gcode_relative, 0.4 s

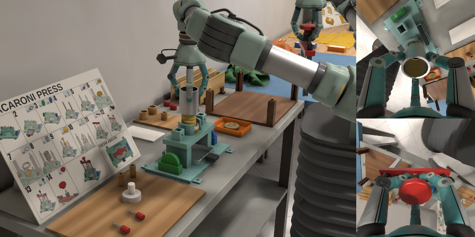R 275 -297 337, 0 0 -100, 24 97 0, 20, tips 0 -19 146, 16 8 145, -16 8 145. L 551 41 211, 0 0 -100, 99 -12 0, 50, tips 0 33 146, 29 -16 146, -28 -17 146. Base. Camera 102 1189 620, 36 -86 -37, -92 -39 0

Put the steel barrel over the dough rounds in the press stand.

T1 G91 G1 X-0.2 Y-0.3 Z-0.1 A0.0 B0.0 C0.0 S34.5
T2 G91 G1 X-3.9 Y4.7 Z-16.6 A-3.8 B0.5 C0.0 S35.3
